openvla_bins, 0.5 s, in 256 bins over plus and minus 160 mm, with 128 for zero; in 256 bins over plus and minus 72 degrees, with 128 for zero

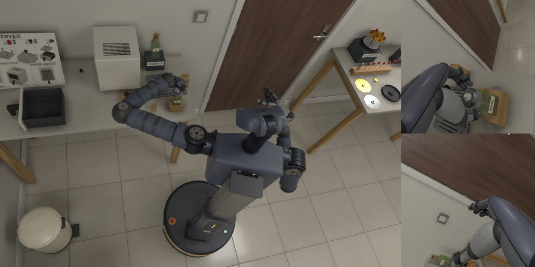R 330 -207 1538, -78 -62 5, 53 -63 57, 96, tips 15 -12 123, 21 106 124, 4 106 125, -13 107 122, -28 104 102. L -129 -237 1656, -19 46 87, -59 65 -48, 45, tips 15 -17 125, 24 -77 126, 7 -77 126, -10 -40 66, -22 -39 59. Base. Camera 2351, 18 -46 -87

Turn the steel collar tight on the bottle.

128 128 128 128 128 128 255 128 128 128 128 128 128 128 128 128 128 128 128 128 128 128 129 129 128 142 93 61 120 128 128 128 128 128 128 128 128 128 128 128 128 128 128 128 128 128 128
